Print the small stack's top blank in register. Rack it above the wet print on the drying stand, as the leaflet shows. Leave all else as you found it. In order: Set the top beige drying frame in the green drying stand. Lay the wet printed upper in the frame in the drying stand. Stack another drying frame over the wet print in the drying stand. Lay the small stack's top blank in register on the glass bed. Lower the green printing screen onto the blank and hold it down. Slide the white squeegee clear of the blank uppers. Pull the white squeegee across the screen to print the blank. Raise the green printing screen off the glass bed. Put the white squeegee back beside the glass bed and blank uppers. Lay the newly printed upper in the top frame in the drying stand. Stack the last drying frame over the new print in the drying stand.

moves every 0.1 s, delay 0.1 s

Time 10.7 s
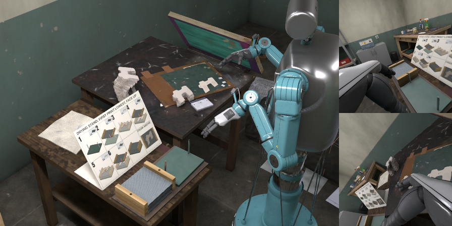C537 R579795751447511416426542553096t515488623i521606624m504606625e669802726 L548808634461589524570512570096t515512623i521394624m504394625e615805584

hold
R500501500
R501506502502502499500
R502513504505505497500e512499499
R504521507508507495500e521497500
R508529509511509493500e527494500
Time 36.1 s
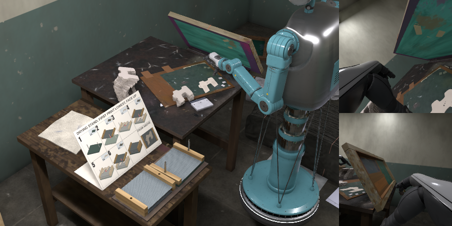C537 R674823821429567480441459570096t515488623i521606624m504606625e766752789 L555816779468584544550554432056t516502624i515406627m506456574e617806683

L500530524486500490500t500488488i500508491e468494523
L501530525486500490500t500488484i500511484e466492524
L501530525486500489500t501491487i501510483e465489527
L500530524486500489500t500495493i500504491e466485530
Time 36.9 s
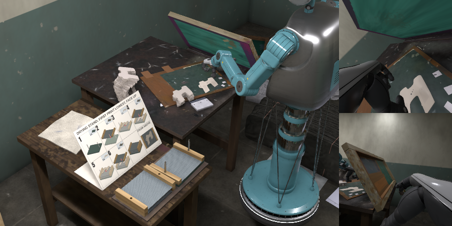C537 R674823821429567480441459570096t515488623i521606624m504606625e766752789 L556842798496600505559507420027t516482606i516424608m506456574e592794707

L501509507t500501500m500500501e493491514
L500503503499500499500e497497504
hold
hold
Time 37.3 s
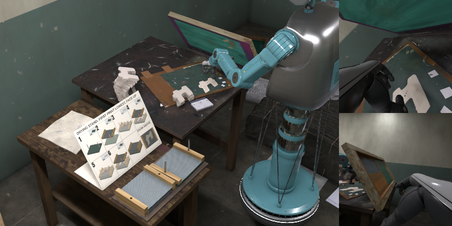C537 R674823821429567480441459570096t515488623i521606624m504606625e766752789 L557845801500600500559500420027t516482606i516425608m506456574e590792711

hold
L500510500e497498500
L500520500e495497501
L499523500e497497503
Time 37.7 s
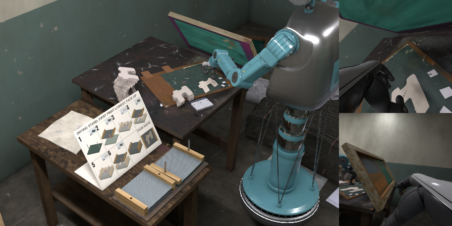C537 R674823821429567480441459570096t515488623i521606624m504606625e766752789 L557849801500600500559500420027t516482606i516425608m506456574e589791711

L500520500e497497503
L501515501e497496503
L500512500e498497503
L500507500
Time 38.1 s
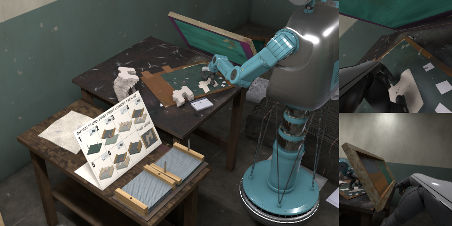C537 R674823821429567480441459570096t515488623i521606624m504606625e766752789 L557856801500600500559500420027t516482606i516425608m506456574e588790713

L500503500
L500500500
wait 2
L500501500
L500502500
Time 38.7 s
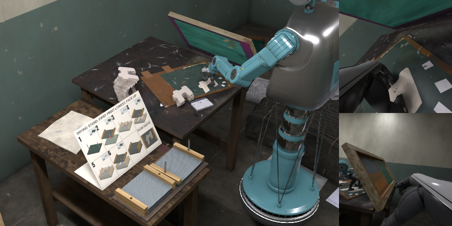C537 R674823821429567480441459570096t515488623i521606624m504606625e766752789 L557857801500600500559500420027t516482606i516425608m506456574e588790713

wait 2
Lt500498500i500503500
Lt500495500i500505500
hold
Li501505500
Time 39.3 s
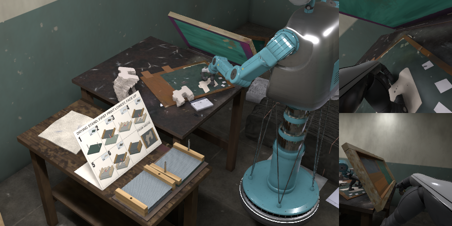C537 R674823821429567480441459570096t515488623i521606624m504606625e766752789 L556857801500600500559500420023t516480606i517428607m506456574e588790713

Lt501498500i501504500
L500501500i501504501
Lt500497500i500504501
Lt500501500i499500500
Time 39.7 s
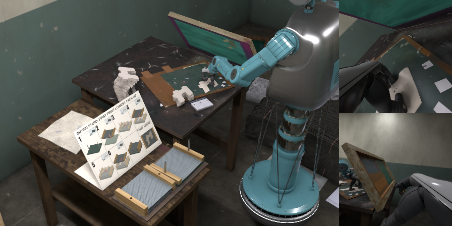C537 R674823821429567480441459570096t515488623i521606624m504606625e766752789 L556857801500600500559500420018t517477607i517433608m506456574e588789713

Lt500498499i500502499m500500498
Lt500497499m500500497
Lt500496499i500503499
Lm500500497
Lm500500497
L500497500i501504499m500500497
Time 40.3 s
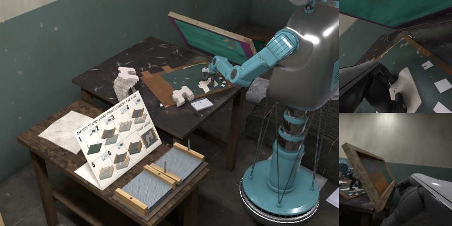C537 R674823821429567480441459570096t515488623i521606624m504606625e766752789 L557857801500600500559500419018t517476607i517432607m506456571e588790713

L499492499
L499485497m500500497
L498479493500499500500
L496470487500498500500
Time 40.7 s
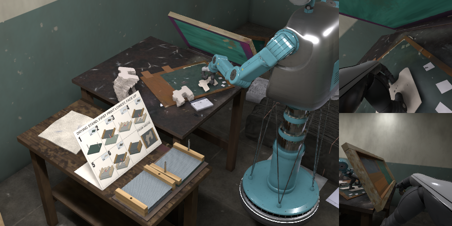C537 R674823821429567480441459570096t515488623i521606624m504606625e766752789 L556853800500600500559500420017t517476607i518432608m506456567e587791710

L495461482500497499500m500499498
L494456477500496499500
L493456473500496500500
L491459468499495500500e486500474
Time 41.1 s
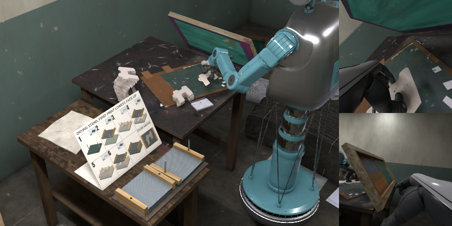C537 R674823821429567479441459570096t515488623i521606624m504606625e766752789 L554836792500600501563501423018t517476607i518432608m506455565e583793699

L490464463499494500500e486499472
L488472457499493500500
L487480453499493500500
L487487450499492499500
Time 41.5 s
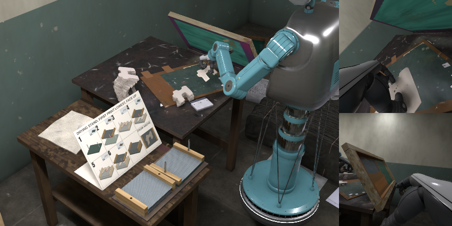C537 R674823821429567479441459570096t515488623i521606624m504606625e766752789 L550822775499600500570501428018t517476607i518432608m506455565e578793686

L487491449500491499500
L486494448500491500500
L486494448499492500500
L486494449499492500500
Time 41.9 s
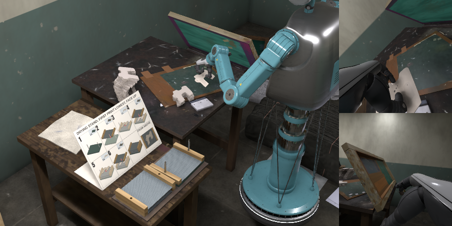C537 R674823821429567479441459570096t515488623i521606624m504606625e766752789 L544818754499600501578501437018t517476607i518432608m506455565e578793668

L486493450499492500500
L487494451499492500500
L488494455500492500500e502485461
L491495465500494500500e502487469
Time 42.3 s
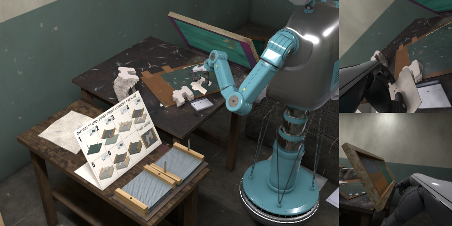C537 R674823821429567479441459570096t515488623i521606624m504606625e766752789 L538816733499600500585501447018t517476607i518432608m506455565e579788650

L494497477499496500500
L497499488
hold
hold
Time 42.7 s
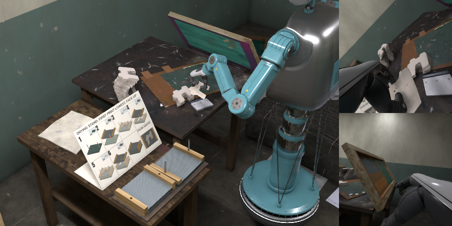C537 R674823821429567480441459570096t515488623i521606624m504606625e766752789 L536814724499600500587500451018t517476607i518432608m506455565e580785645

hold
B499503500
B497510501
B494521502
B490532502
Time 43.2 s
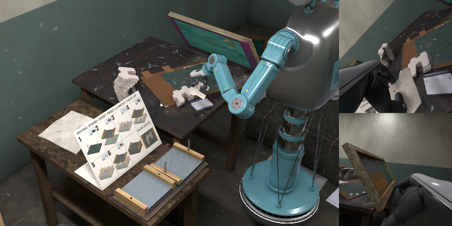C537 R672823818429567479441459570096t515488623i521606624m504606625e764752785 L535814722499600499587500451018t517476607i518432608m506455565e578785640

B487541503
B485548504
B484554504
B482559504
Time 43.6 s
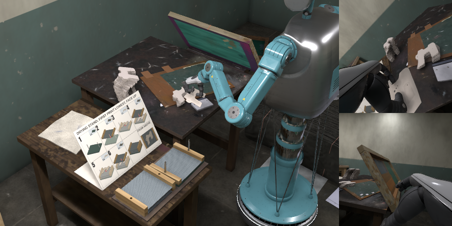C537 R664823800429567479440459569096t515488623i521606624m504606625e755752766 L528814702499600499588500452018t517476607i518432608m506455565e571785620

B481562505
B481562505
B482560504
B483556504
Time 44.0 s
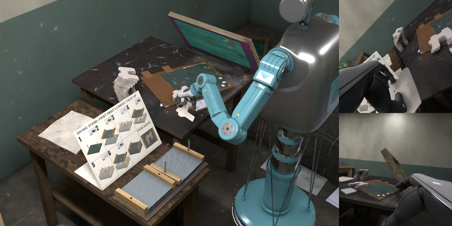C537 R652823773429567478439459568096t515488623i521606624m504606625e744752741 L517814673499600499588500453018t517476607i518432608m506455565e562785592

B484551504
B486544504
B489536503
L500500502500500500500 B492527502
